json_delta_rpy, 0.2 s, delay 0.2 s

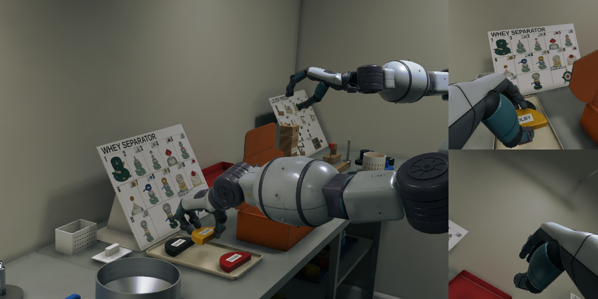R 739 -238 354, 67 -5 -74, 74 -6 67, 36, tips 21 30 154, 30 86 154, 6 86 154. L 779 364 80, 8 -46 -88, -99 4 -11, 45, tips 23 -24 153, 30 -85 153, 6 -94 155. Base. Camera 165 1702 645, 38 -89 -23, -91 -40 5

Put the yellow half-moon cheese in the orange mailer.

{"left": {"position": {"x": -13.3, "y": -8.5, "z": 8.0}, "rotation": {"roll": 0.0, "pitch": 0.0, "yaw": 3.0}, "grip": 0.25}}
